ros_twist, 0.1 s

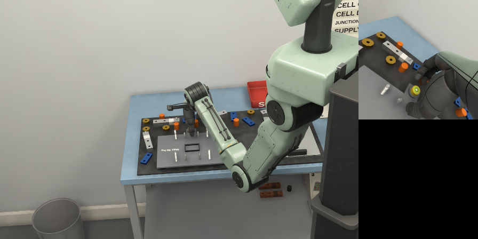R 662 -181 53, 1 1 -100, 76 -66 0, 58, tips 19 18 148, 31 95 150, 8 95 150, -13 48 80. Base. Camera -502 911 1222, 61 -54 -58, -70 -71 -8

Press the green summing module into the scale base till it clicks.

twist: {linear: {x: -0.013, y: -0.025, z: 0.079}, angular: {x: 0.00, y: 0.00, z: -0.13}}
gripper: {position: 0.057}
thumb: {thumb_x: 0.000, thumb_y: 0.000, thumb_z: 0.000}
index: {index_x: 0.000, index_y: 0.000, index_z: 0.000}
middle: {middle_x: 0.000, middle_y: 0.000, middle_z: 0.000}
ring: {ring_x: 0.000, ring_y: 0.000, ring_z: 0.000}
cmd_vel: {linear: {x: 0.000, y: 0.000}, angular: {z: 0.00}}
